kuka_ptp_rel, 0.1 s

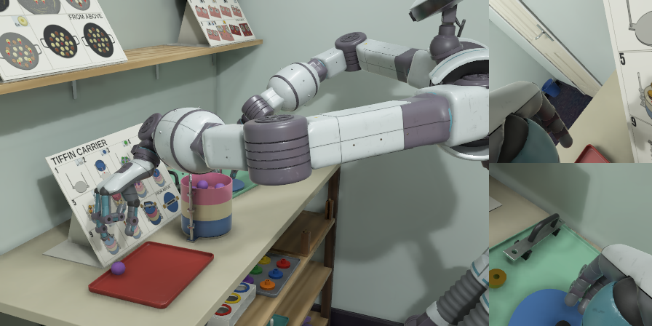R joints 125 54 -121 106 49 -54 82, 774 -284 58, 0 1 -100, 99 -17 0, 51, tips 21 22 153, 30 93 155, 6 93 155. L joints 109 42 -94 85 43 -103 99, 841 372 115, -8 23 -97, -48 -86 -17, 26, tips 21 -26 153, 22 -91 155, 8 -54 93. Torso joints 459. Base. Camera 280 1416 635, 23 -93 -29, -97 -24 1

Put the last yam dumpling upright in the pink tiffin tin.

R: GRIP(50.3)
L: PTP_REL {A1 -1.10, A2 -1.28, A3 0.26, A4 -2.47, A5 0.65, A6 -1.32, A7 2.80}
